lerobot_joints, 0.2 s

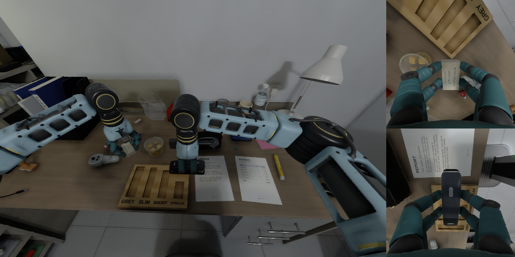R joints 88 15 -81 101 89 -99 -94, 394 16 142, 0 0 -100, -100 1 0, 26, tips 19 -20 131, 19 22 131, -19 22 131, -19 -21 131. L joints 81 57 -72 105 87 -101 -2, 467 255 142, 0 1 -100, -66 75 1, 29, tips 19 23 131, 19 -22 131, -19 -22 131, -19 23 131. Torso joints 586. Base. Head 0 42. Camera 136 -2 543, 74 0 -67, 0 -100 0
{"right_j1.pos": 87.6, "right_j2.pos": 15.1, "right_j3.pos": -80.9, "right_j4.pos": 101.2, "right_j5.pos": 89.3, "right_j6.pos": -98.9, "right_j7.pos": -93.9, "right_grip.pos": 23, "right_thumb_x.pos": 18.6, "right_thumb_y.pos": -19.9, "right_thumb_z.pos": 130.6, "right_index_x.pos": 18.6, "right_index_y.pos": 22.1, "right_index_z.pos": 130.9, "right_middle_x.pos": -18.6, "right_middle_y.pos": 22.0, "right_middle_z.pos": 131.1, "right_ring_x.pos": -18.6, "right_ring_y.pos": -21.2, "right_ring_z.pos": 130.5, "left_j1.pos": 80.5, "left_j2.pos": 57.4, "left_j3.pos": -71.8, "left_j4.pos": 105.1, "left_j5.pos": 87.3, "left_j6.pos": -101.4, "left_j7.pos": -2.3, "left_grip.pos": 26, "left_thumb_x.pos": 18.6, "left_thumb_y.pos": 22.6, "left_thumb_z.pos": 130.7, "left_index_x.pos": 18.6, "left_index_y.pos": -22.5, "left_index_z.pos": 130.7, "left_middle_x.pos": -18.6, "left_middle_y.pos": -22.3, "left_middle_z.pos": 130.8, "left_ring_x.pos": -18.6, "left_ring_y.pos": 23.1, "left_ring_z.pos": 130.8, "t1.pos": 585.9, "forward.pos": 0.0, "left.pos": 0.0, "turn_left.pos": 0.0, "pan.pos": 0.0, "tilt.pos": 41.9}

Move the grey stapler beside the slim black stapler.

{"right_j1.pos": 87.7, "right_j2.pos": 14.9, "right_j3.pos": -80.9, "right_j4.pos": 100.9, "right_j5.pos": 89.3, "right_j6.pos": -98.9, "right_j7.pos": -94.0, "right_grip.pos": 10, "right_thumb_x.pos": 18.6, "right_thumb_y.pos": -9.2, "right_thumb_z.pos": 127.3, "right_index_x.pos": 18.6, "right_index_y.pos": 5.4, "right_index_z.pos": 125.5, "right_middle_x.pos": -18.6, "right_middle_y.pos": 3.9, "right_middle_z.pos": 124.6, "right_ring_x.pos": -18.6, "right_ring_y.pos": -4.4, "right_ring_z.pos": 124.0, "left_j1.pos": 80.5, "left_j2.pos": 57.4, "left_j3.pos": -71.8, "left_j4.pos": 104.9, "left_j5.pos": 87.3, "left_j6.pos": -101.3, "left_j7.pos": -2.5, "left_grip.pos": 13, "left_thumb_x.pos": 18.6, "left_thumb_y.pos": 17.8, "left_thumb_z.pos": 129.6, "left_index_x.pos": 18.6, "left_index_y.pos": -14.4, "left_index_z.pos": 128.3, "left_middle_x.pos": -18.6, "left_middle_y.pos": -15.3, "left_middle_z.pos": 129.0, "left_ring_x.pos": -18.6, "left_ring_y.pos": 16.7, "left_ring_z.pos": 129.4, "t1.pos": 585.9, "forward.pos": -27.5, "left.pos": -25.7, "turn_left.pos": -2.6, "pan.pos": 0.1, "tilt.pos": 42.0}
